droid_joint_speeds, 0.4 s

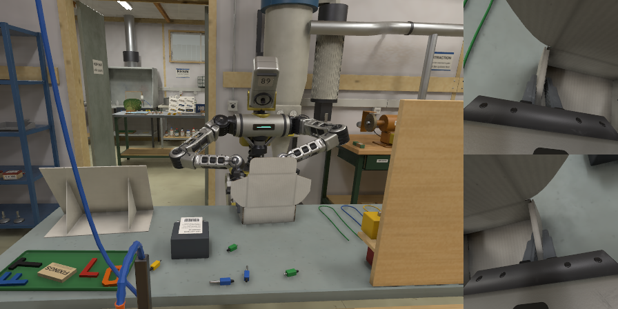R joints 49 49 -67 119 32 -79 66, 474 -184 39, 57 0 -82, -1 -100 0, 9. L joints 91 17 -114 107 45 -71 105, 476 23 43, 58 -3 -81, -1 -100 3, 17. Torso joints 395. Base. Camera 1518 -404 550, -96 16 -25, 16 99 2

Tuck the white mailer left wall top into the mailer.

[0.00, 0.00, 0.00, 0.00, 0.00, 0.00, 0.00, 1.00, 0.00, 0.01, 0.01, -0.01, 0.02, 0.01, -0.02, 0.92, 0.000, 0.000, 0.000, 0.000]
